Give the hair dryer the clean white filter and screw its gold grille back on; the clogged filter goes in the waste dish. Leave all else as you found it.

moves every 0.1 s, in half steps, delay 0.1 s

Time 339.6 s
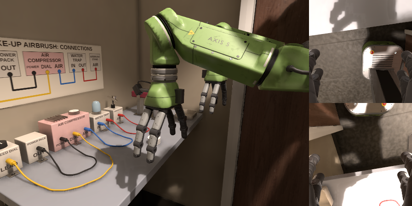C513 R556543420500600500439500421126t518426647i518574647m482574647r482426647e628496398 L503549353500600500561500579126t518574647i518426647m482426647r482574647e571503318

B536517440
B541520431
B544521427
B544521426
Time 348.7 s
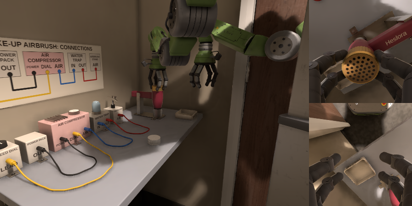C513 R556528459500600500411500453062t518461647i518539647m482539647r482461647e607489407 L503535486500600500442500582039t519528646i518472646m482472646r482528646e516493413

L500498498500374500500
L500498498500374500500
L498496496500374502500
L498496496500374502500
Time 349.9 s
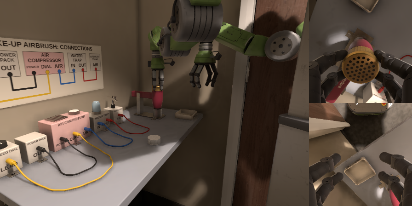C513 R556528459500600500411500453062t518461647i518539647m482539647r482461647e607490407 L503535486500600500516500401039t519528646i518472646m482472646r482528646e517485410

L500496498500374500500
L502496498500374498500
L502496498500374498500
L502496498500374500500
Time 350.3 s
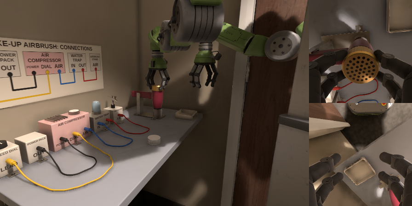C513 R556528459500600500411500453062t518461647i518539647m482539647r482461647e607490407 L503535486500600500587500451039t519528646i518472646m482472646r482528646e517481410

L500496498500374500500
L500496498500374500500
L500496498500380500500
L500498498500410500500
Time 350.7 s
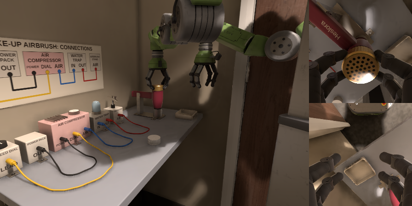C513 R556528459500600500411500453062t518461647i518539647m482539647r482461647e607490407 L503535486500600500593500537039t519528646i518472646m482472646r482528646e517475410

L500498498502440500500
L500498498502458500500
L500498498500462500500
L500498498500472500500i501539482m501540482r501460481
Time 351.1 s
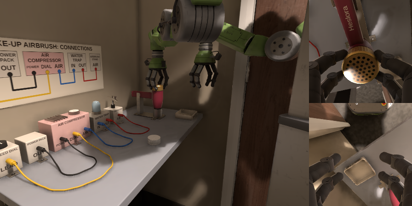C513 R556528459500600500411500453062t518461647i518539647m482539647r482461647e607490407 L503535486500600500568500573039t519528646i518472646m482472646r482528646e517473410

L500498498500486500500i501539482m501540482r501460481
Li501539482m501540482r501460481
Li501539482m501540482r501460481
Li501539482m501540482r501460481
Lt499486495i501521493m501522493r501478493
Lt500499500i500501500m500501500r500499500
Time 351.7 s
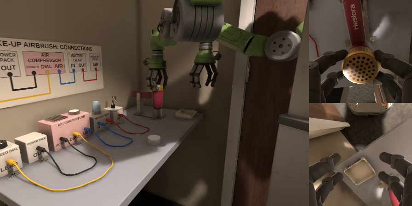C513 R556528459500600500411500453062t518461647i518539647m482539647r482461647e607490407 L503535486500600500561500579041t519529646i518471646m482472646r482529646e517471410

Lt500501500i500499500m500499500r500501500
Lt500501500i500499500m500499500r500501500
Lt500501500i500499500m500499500r500501500
Lt500502500i500498500m500498500r500501500
Lt500506500i500494500m500494500r500505500
Lt499507500i500493500m500493500r500506500
Lt499504500i500495500m500495500
Li500498501r500502501
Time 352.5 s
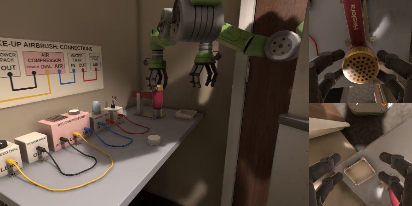C513 R556528459500600500411500453062t518461647i518539647m482539647r482461647e607490407 L503535486500600500561500579054t519535646i518465646m482465646r482535646e517472410

L502498498500518500500t500500501m500500501
L502498498500550500500
L500498496502582500500r500499500
L500498496500606500500
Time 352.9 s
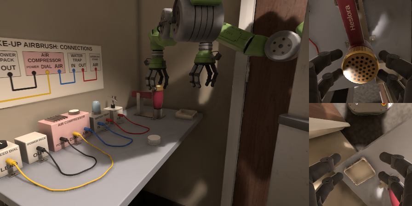C513 R556528459500600500411500453062t518461647i518539647m482539647r482461647e607490407 L503535486500600500572500569058t519537647i518463647m482463647r482537647e517472410

L500498498500618500500
L500496498500622500500
L500498498500624500500
L500498498500624500500
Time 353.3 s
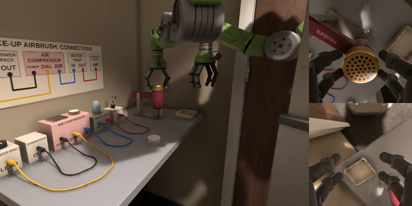C513 R556528459500600500411500453062t518461647i518539647m482539647r482461647e607490407 L503534486500600500600500496057t519537647i518463647m482463647r482537647e517475410

L502498498500624500500
L500498496500622500500
L500498498500624500500
L500500498500624498500
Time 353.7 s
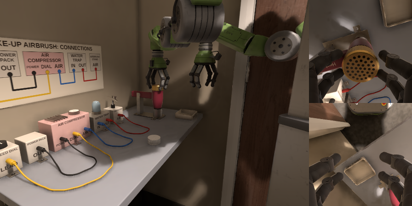C513 R556528459500600500411500453062t518461647i518539647m482539647r482461647e607490407 L503534486500600500561500421057t519537647i518463647m482463647r482537647e517478410

L502500498500624500500
L500500498500622500500
L502498498500624500500
L500498498500624500500
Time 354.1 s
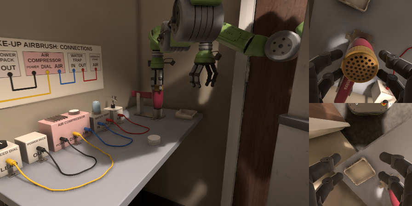C513 R556528459500600500411500453062t518461647i518539647m482539647r482461647e607490407 L503535486500600500478500402057t519537647i518463647m482463647r482537647e517482410

L502498498500624500500
L500498498500622500500
L500498498500622500500
L500500496500622500500
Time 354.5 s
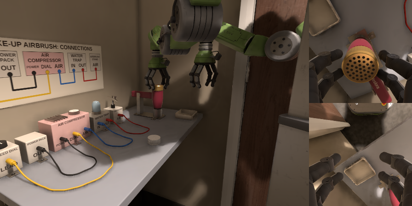C513 R556528459500600500411500453062t518461647i518539647m482539647r482461647e607490407 L503534486500600500411500455057t519537647i518463647m482463647r482537647e517484411

L500498496500624500500
L502498498500624500500
L502498498500622500500
L502500498500622500500
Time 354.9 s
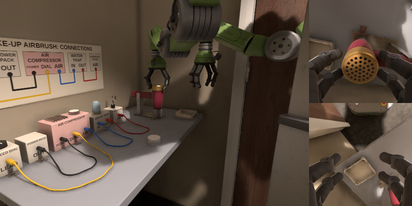C513 R556528459500600500411500453062t518461647i518539647m482539647r482461647e607490407 L503534486500600500408500540057t519537647i518463647m482463647r482537647e516487411

L500498498502624500500
L500498498502624500500
L500498496500622500500
L502498498500622500500
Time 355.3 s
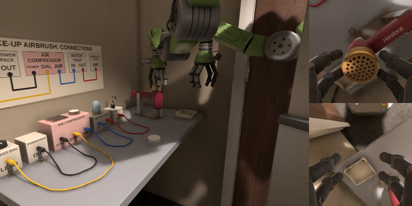C513 R556528459500600500411500453062t518461647i518539647m482539647r482461647e607490407 L503534486500600500472500596057t519537647i518463647m482463647r482537647e516490412

L500498498500614500500
L500500498500600500500
L500500498500572500500
L500498498502536500500
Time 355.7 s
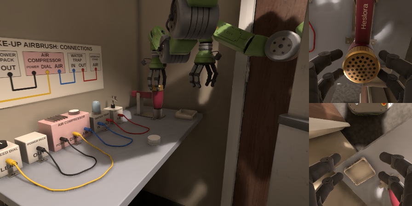C513 R556528459500600500411500453062t518461647i518539647m482539647r482461647e607490407 L503535486500600500550500587057t519537647i518463647m482463647r482537647e516491412

hold
hold
hold
Lt500494500i500506500m500506500r500494500
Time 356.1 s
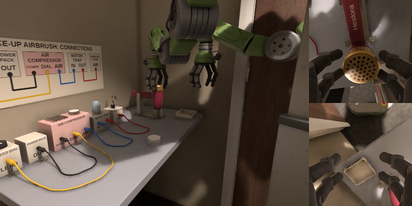C513 R556528459500600500411500453062t518461647i518539647m482539647r482461647e607490407 L503534486500600500563500578057t519537647i518463647m482464647r482537647e516492412

Lt500489500i500511500m500511500r500489500
Lt500496499i500506499m500506499r500494499
Lt500486496i500520494m500520494r500480494
Lt500477491i500533487m500534486r500466486
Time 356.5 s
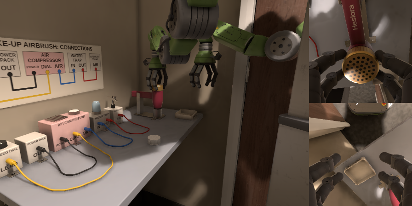C513 R556528459500600500411500453062t518461647i518539647m482539647r482461647e607490407 L503535486500600500563500578045t519531647i518470647m482470647r482531647e516492412

Lt500470488i500541481m500542480r500457480
L502496498500482500500
L502496498500450500500i500539482m500540482
L502496498500418500500
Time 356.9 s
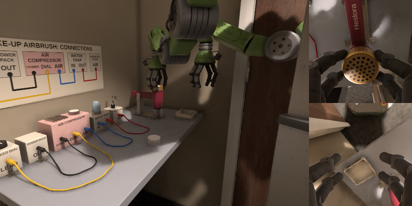C513 R556528459500600500411500453062t518461647i518539647m482539647r482461647e607490407 L503535486500600500556500583039t520528645i518473645m482472646r482529646e516492412

L502496498500394500500
L502496498500382500500
L500496498500378500500
L500496498500378500500
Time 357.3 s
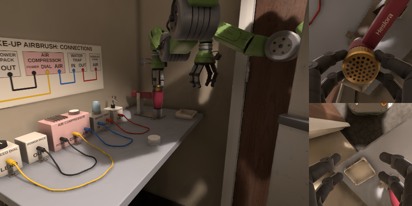C513 R556528459500600500411500453062t518461647i518539647m482539647r482461647e607490407 L503535486500600500484500599039t520528645i518473646m482472646r482528646e516490412

L500496498500378500500
L500496498500378500500
L500496498500376500500
L500496498500376500500e500486502
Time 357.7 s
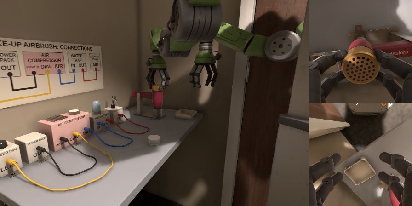C513 R556528459500600500411500453062t518461647i518539647m482539647r482461647e607490407 L503535486500600500414500551039t520527645i518472646m482472646r482528646e517486411

L500496498500378500500
L500496498500378500500
L500496498500378500500
L498496498500376500500
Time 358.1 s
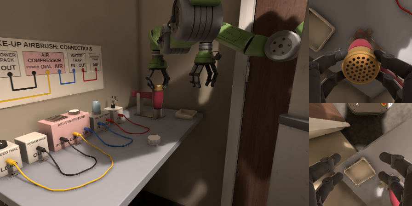C513 R556528459500600500411500453062t518461647i518539647m482539647r482461647e607490407 L503535486500600500406500467039t520527645i518472646m482472646r482528646e517483411

L498496498500378500500
L498496498500376500500e498484502
L500496498500376500500
L500496496500378500500
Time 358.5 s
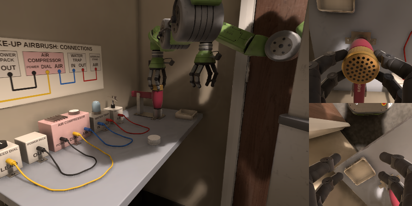C513 R556528459500600500411500453062t518461647i518539647m482539647r482461647e607490407 L503534486500600500465500406039t520528645i518472646m482472646r482528646e517479411

L500496496500378500500
L500496496500378500500
L500496496500378500500
L500496496500378500500e500488502
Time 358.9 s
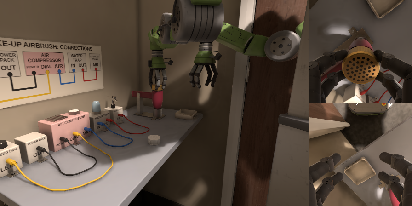C513 R556528459500600500411500453062t518461647i518539647m482539647r482461647e607490407 L503534486500600500558500418039t520527645i518472645m482472646r482528646e517474410

L500496496500376500500e500500502
L500496496500376502500
L500496498500376502500e500498502
L502496498500378500500
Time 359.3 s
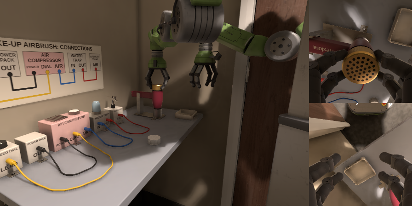C513 R556528459500600500411500453062t518461647i518539647m482539647r482461647e607490407 L503534486500600500598500482039t520528645i518472646m482472646r482528646e517473410

L502496496500378500500
L502496496500386500500
L502496498500400500500t498473489i501539482m501540481r501459481
L502492498500428500500i501539482m501540481r501459481
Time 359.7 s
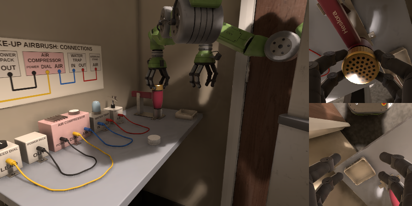C513 R556528459500600500411500453062t518461647i518539647m482539647r482461647e607490407 L503534486500600500580500560039t520528645i518472646m482472646r482528646e517470410

L502488496500464502500i501539482m501540481r501459481
L500484496500494502500i501539482m501540481r501459481
L500482498500510500500i501539482m501540481r501459481
L500482498500512500500i501539482m501540481r501459481
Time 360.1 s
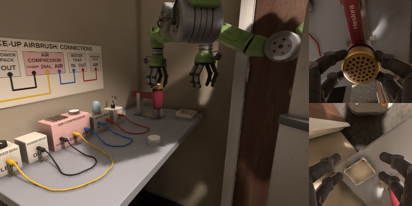C513 R556528458500600500411500453062t518461647i518539647m482539647r482461647e607490407 L503532486500600500565501576039t519528645i518472645m482472646r482528646e517468410

L500490498500508500500i501539482m501540481r501459481
Li501539482m501540481r501459481
Li501539482m501540481r501459481
Li501539482m501540481r501459481
R492498503t500505500i500495500m500495500r500505500 L502488498i501539482m501540481r501459481
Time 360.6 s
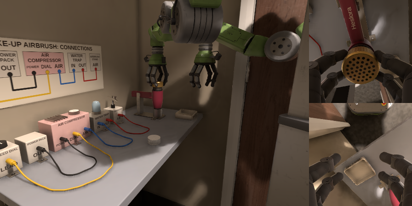C513 R556528459500600500411500453062t518461647i518539647m482539647r482461647e607490407 L503530486500600500568500573039t519528645i518472645m482472646r482528646e517467410

R477496510500496500500t500508499i500488498m500488498r500512498 L502470498500504500500i501539482m501540481r501459481e498498502
R454494522500492500500t500502500i500498500m500498500r500502500e483496515 L495446492500508500500i501539482m501540481r501459481e496500498
R430490534500488500500t500505499i500494499m500494499r500506499e444490549 L483424483500512500500i501539482m501540481r501459481e492500495
R411486545500486500500t500499501i500503501m500503501r500498501e425488562 L461422463500512500500i501539482m501540481r501459481
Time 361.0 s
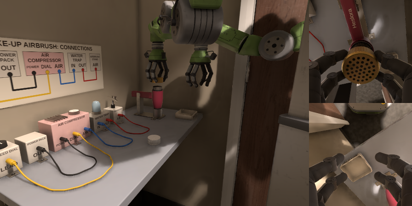C513 R549527462500600500413500450050t518466646i518532646m482532646r482468646e604489410 L503523485500600500571500570039t519528645i518472645m482472646r482528646e517467410

R398484552500484500500e415478569 L433444437500510500500i501539482m501540481r501459481
R392482555502482502500e413466565 L415472418498506498500i501539482m501540481r501459481
R390482553502482502500i500501500m500501500 L407494409i501539482m501540481r501459481
R390482553502482504500r500499500 L406506407i501539482m501540481r501459481
